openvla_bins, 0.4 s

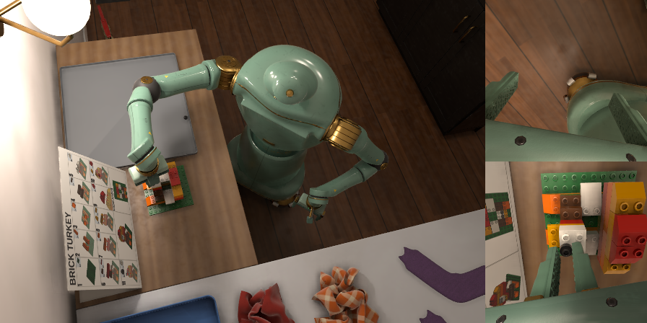R -298 67 1257, -10 42 90, 87 -40 28, 16. L 288 229 1731, -11 42 90, -86 -49 13, 110. Base. Camera 2122, 11 -42 -90

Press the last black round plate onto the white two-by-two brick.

130 91 132 134 109 90 47 128 128 128 128 128 128 255 128 128 128
